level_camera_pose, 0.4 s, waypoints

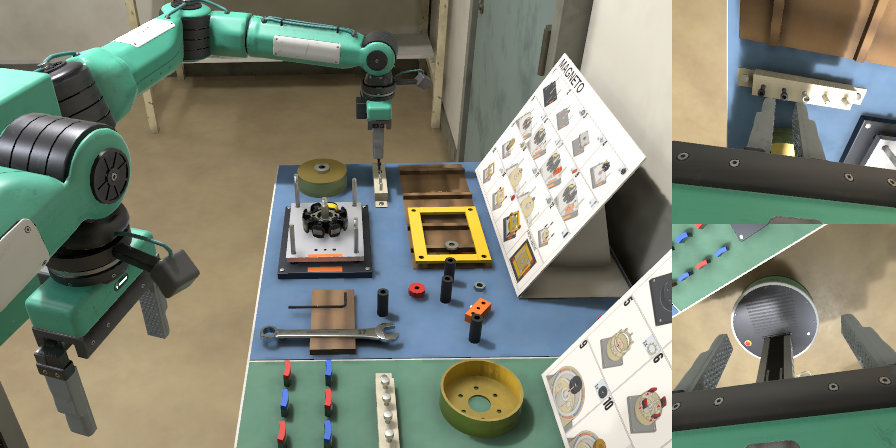R -203 446 427, 0 100 0, -31 0 -95, 110. L 72 670 1248, 0 100 0, -1 0 -100, 18. Base. Camera 731, -1 57 82, 100 2 0
R449612357500600500469500405110 L518667562500600500499500400018 B500500500

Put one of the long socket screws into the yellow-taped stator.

L518673562500600500499500400018
